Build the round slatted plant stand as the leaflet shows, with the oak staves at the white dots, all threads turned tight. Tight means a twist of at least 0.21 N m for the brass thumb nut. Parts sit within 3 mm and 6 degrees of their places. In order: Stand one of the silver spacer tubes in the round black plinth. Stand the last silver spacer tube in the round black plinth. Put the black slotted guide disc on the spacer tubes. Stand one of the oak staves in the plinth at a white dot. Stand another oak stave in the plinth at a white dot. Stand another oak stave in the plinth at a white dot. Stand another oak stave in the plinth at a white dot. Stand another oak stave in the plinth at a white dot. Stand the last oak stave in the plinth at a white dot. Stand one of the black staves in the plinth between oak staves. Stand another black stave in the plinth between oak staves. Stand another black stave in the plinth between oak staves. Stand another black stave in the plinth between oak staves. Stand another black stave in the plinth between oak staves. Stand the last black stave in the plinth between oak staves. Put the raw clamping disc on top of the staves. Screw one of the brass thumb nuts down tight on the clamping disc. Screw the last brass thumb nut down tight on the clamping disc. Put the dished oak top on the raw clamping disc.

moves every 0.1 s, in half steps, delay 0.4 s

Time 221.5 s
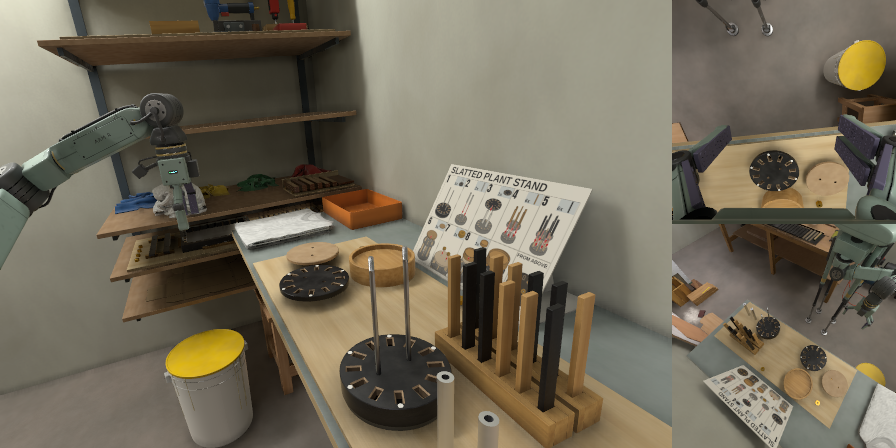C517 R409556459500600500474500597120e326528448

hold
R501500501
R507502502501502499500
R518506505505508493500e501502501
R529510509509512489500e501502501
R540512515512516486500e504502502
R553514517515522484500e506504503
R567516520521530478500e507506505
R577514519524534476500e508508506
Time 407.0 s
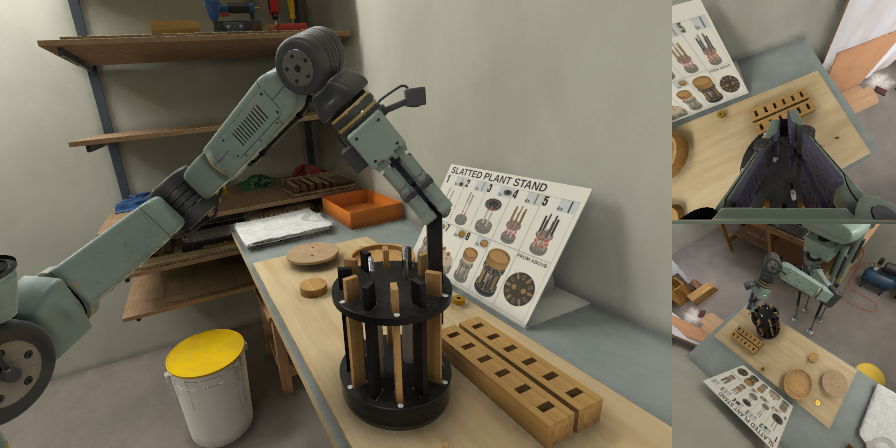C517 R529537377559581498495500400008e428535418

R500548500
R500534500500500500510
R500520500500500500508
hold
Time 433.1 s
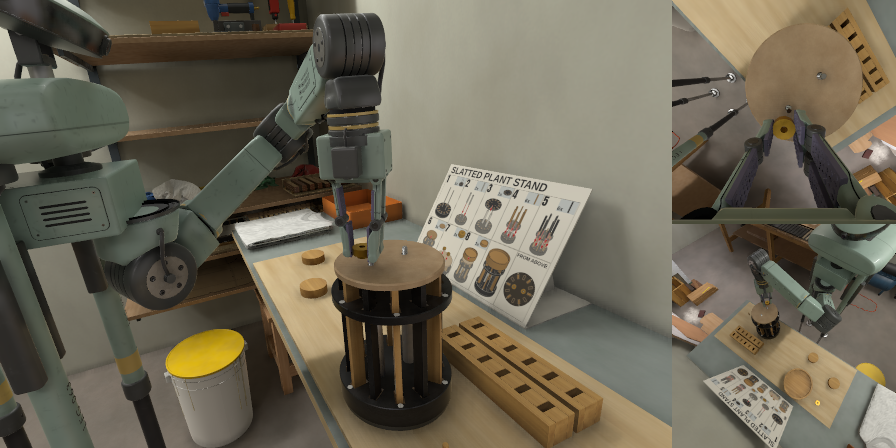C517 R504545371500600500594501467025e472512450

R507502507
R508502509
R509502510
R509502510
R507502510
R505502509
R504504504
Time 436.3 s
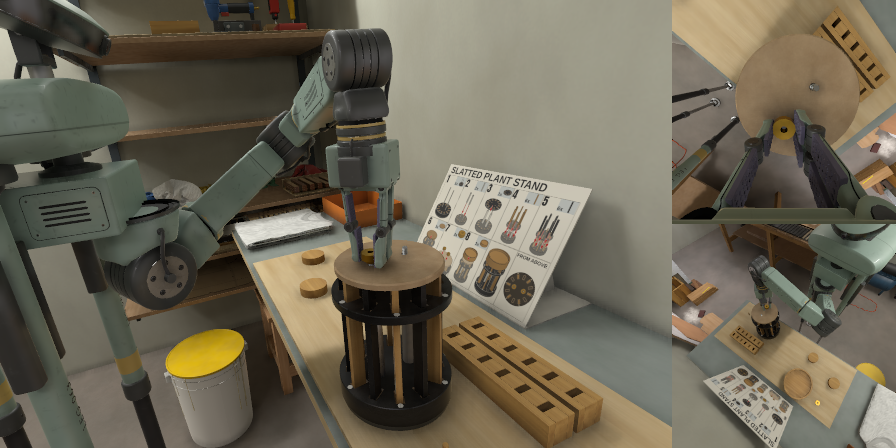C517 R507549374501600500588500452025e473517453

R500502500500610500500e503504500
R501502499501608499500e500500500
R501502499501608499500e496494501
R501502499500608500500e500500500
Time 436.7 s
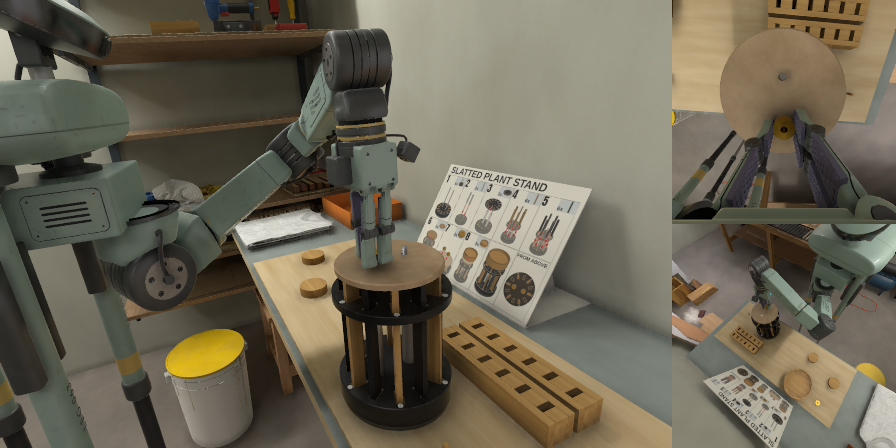C517 R507549374500600500535500407025e476522452

R501502499501608499500e503504500
R501502499501608499500e500500500
R501502499501606499500e496494501
R500502497501608499500e501502499
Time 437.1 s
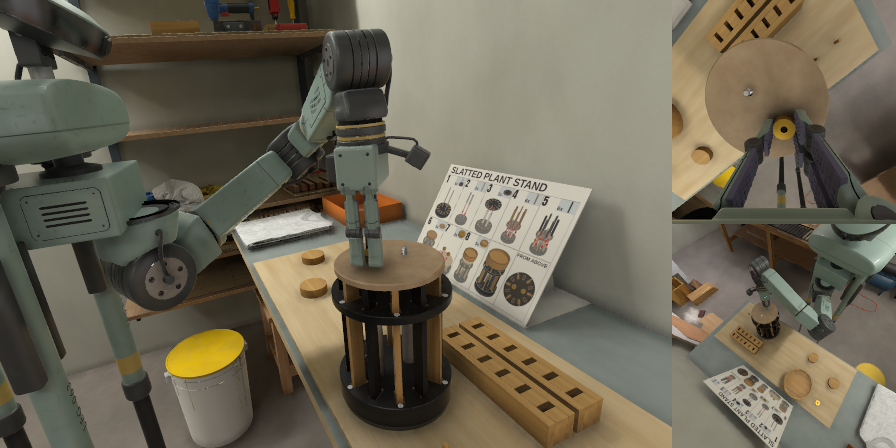C517 R507549375500600500460500409025e476522453

R500502497501610499500e501502499
R500502497501610499500e499498501
R500502497500608497500e499498501
R500502497500606497500e499498501
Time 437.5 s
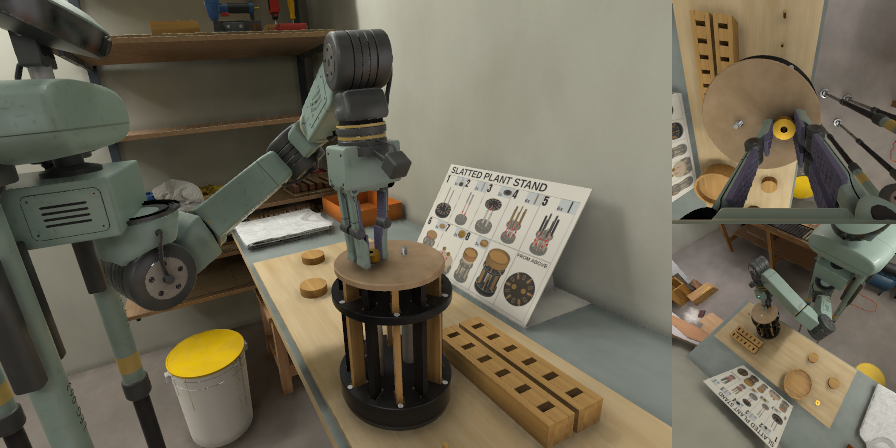C517 R507549375500600500407500462025e476522453

R500502497501606499500e500500500
R499502499500608500500e500502500
R499502499500608500500e499500501
R499502499500608500500e496494501
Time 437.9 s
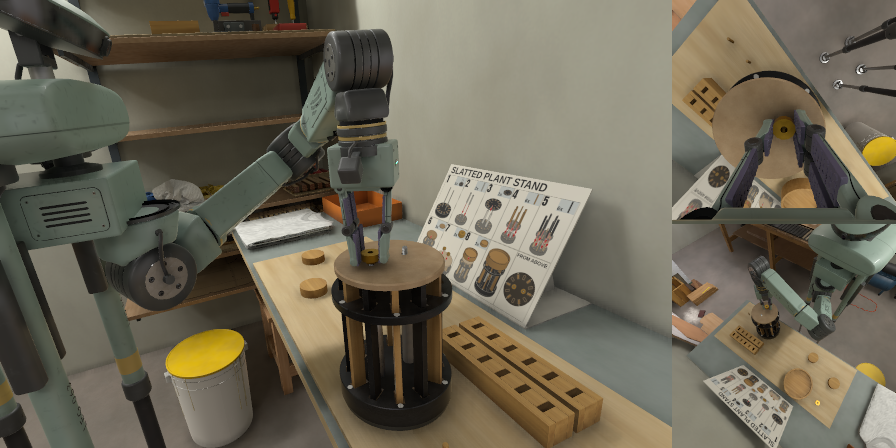C517 R507549375500600500408500539025e477522453

R499502499500606500500e503504500
R499502499501608499500e504506499
R499502499501608499500e499498501
R499502499500610500500e507510499
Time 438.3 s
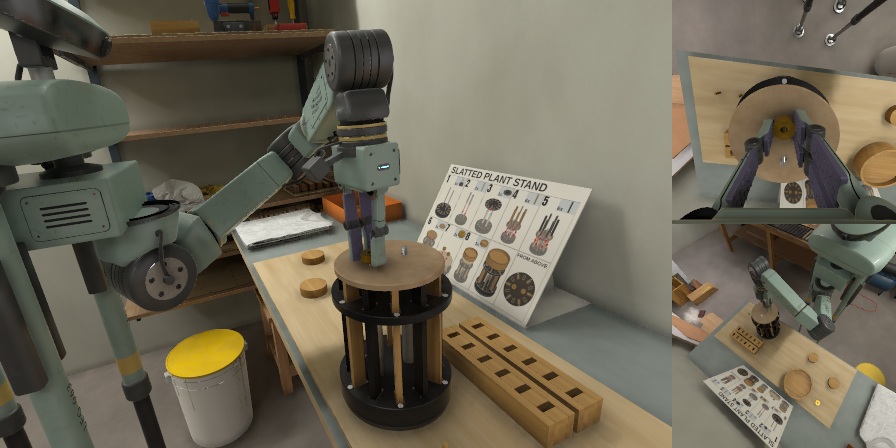C517 R507549375500600500461500592025e477522452

R499502499501598499500e514520498
R499502499501566499500e509512498
R499502499500526500500
hold
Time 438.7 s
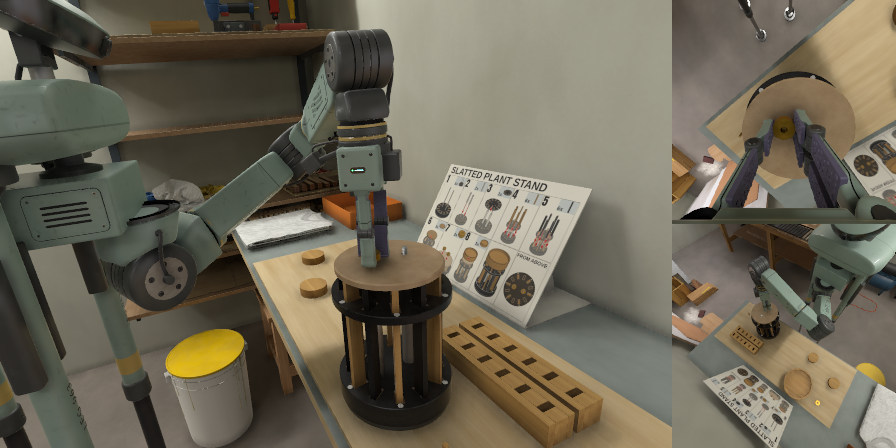C517 R507549374500600500537500593025e477523452

hold
R500500500500500500500
hold
hold
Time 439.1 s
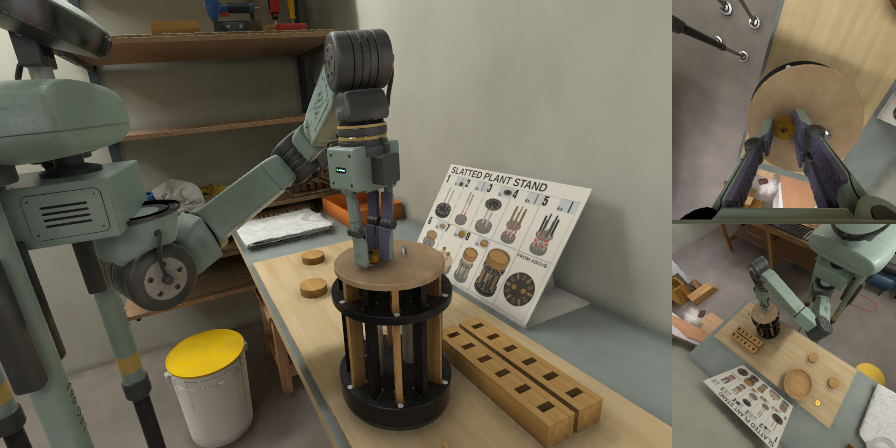C517 R507549374500600500575500566025e479525452

hold
R500500500500486500510
R499502499499466499500
R497500500499434499500
R499500501500408500500e460450507
R500500500500394500500
R501500499500388500500e472464501
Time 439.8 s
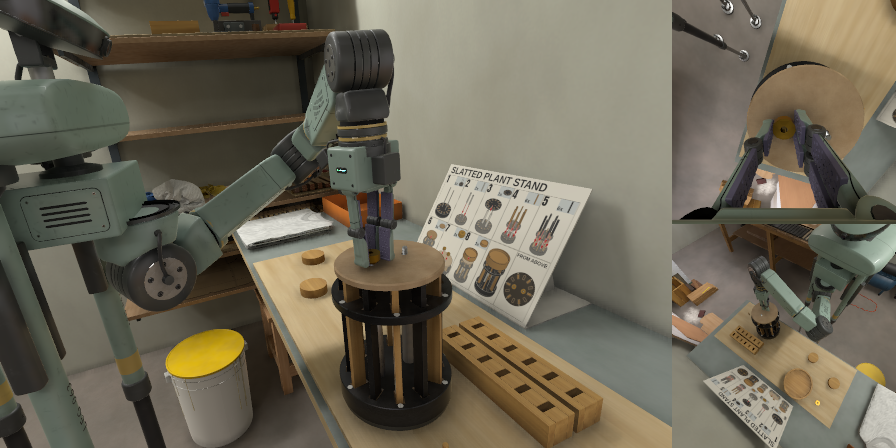C517 R507549374500600500571500570028e478525452

R500500500497386500500e490490501
R501500501497386500500e497498503
R501500501499390501500e499498501
R500500500499390501500e501502499
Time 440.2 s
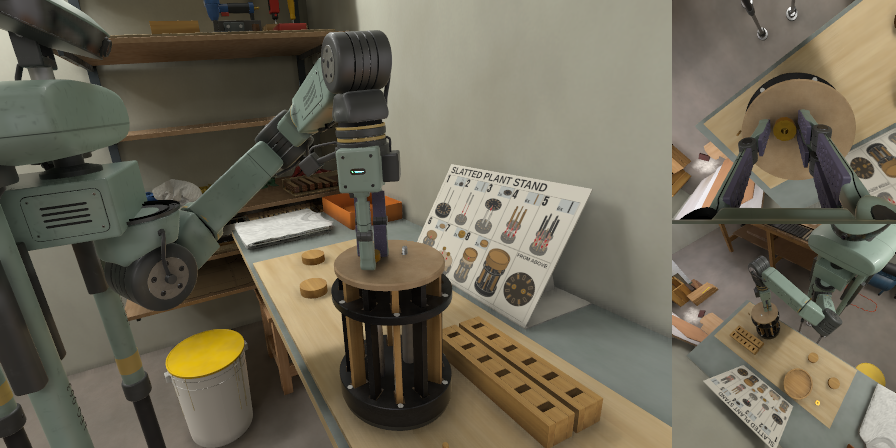C517 R507549374501600500513500599035e471516453

R500500500500390500500e503504500
R500500500500388500500e500500500
R499500499500390500500e497496500
R500500500500388500500e500502500
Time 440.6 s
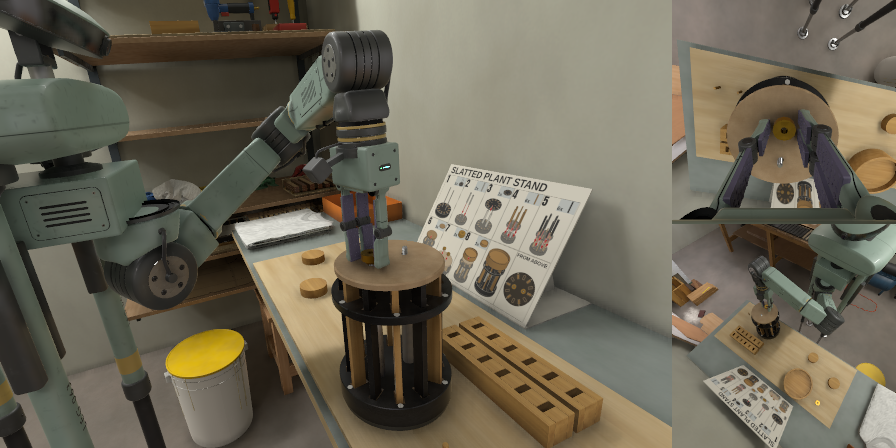C517 R507549374500600500438500578035e470514453

R500500500500388500500e501504501
R500500500497388500500e499500501
R500500500497388500500e497498503
R500500500500388500500e501500501
